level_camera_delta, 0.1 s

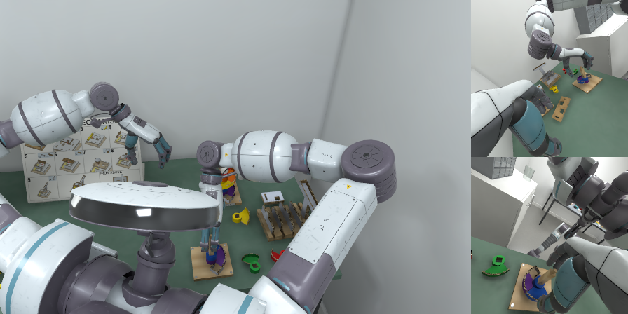R -30 862 745, -2 100 1, -12 1 -99, 71, tips 22 13 153, 34 103 154, 9 104 155. L -258 747 956, 1 100 -1, -100 1 4, 71, tips 21 -12 154, 34 -104 155, 9 -104 154. Base. Camera 979, 3 60 80, 100 -5 0

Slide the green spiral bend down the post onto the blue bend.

R508449499500496500499t500500500i500500500m500501500 L500500500t500500500i500500500m500499500 B500500500
